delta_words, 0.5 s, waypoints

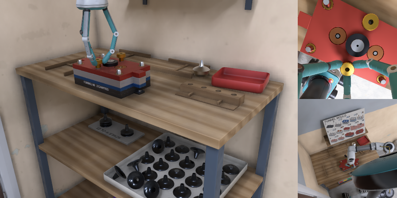R -154 219 809, 0 100 0, 71 0 -71, 22, tips 0 -17 198, 14 10 199, -15 8 199. Base. Camera 311, -1 39 92, 100 2 0

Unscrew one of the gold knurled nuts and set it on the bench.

R up 1 ccw 71 close 15t500518494i477482489m527487488 B500500500
